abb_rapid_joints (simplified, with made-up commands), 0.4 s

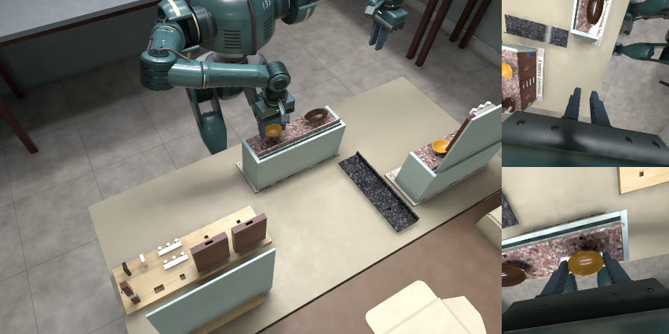R joints 110 27 -108 107 -75 78 -104, 413 -74 200, 0 0 -100, 0 -100 0, 63. L joints 126 58 -96 103 115 -109 -41, 397 282 381, 0 0 -100, -100 0 0, 18. Torso joints 384. Base. Camera 1047 -494 1039, -52 28 -81, 48 88 0
T_ROB_R: MoveAbsJ [109.6,27.0,-107.6,106.8,-75.4,77.5,-104.4], v10, fine, tool0;
T_ROB_R: g_MoveTo 62.6;
T_ROB_L: MoveAbsJ [126.2,57.9,-96.4,103.5,114.9,-109.0,-41.3], v10, fine, tool0;
T_ROB_L: g_MoveTo 18.1;
Set_torso [383.6];
Set_base [0.0,0.0,0.0];

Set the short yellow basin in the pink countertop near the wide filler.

T_ROB_R: MoveAbsJ [109.4,27.1,-107.6,106.7,-75.6,77.4,-104.6], v10, fine, tool0;
T_ROB_R: g_MoveTo 57.7;
